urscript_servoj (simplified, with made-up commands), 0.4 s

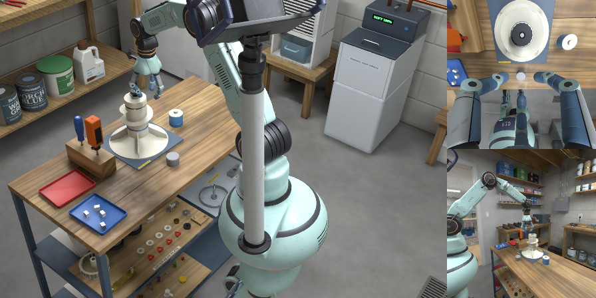R joints 25 29 88 2 58 109, 491 -231 1049, 0 0 -100, -71 -70 0, 49, tips 0 -33 147, 28 16 147, -28 17 147. Torso joints 311. Base. Camera -331 1098 2045, 29 -72 -63, -92 -40 3
servoj([0.4413, 0.5084, 1.5336, 0.0434, 1.0191, 1.9037])
rq_move(166)
set_thumb([0.000, -0.033, 0.147])
set_index([0.028, 0.016, 0.147])
set_middle([-0.028, 0.017, 0.147])
set_torso([0.311])
set_base([0.000, 0.000, 0.0000])

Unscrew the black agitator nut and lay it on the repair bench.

servoj([0.4306, 0.6317, 1.2867, 0.0410, 1.1457, 2.7452])
set_index([0.029, 0.016, 0.147])
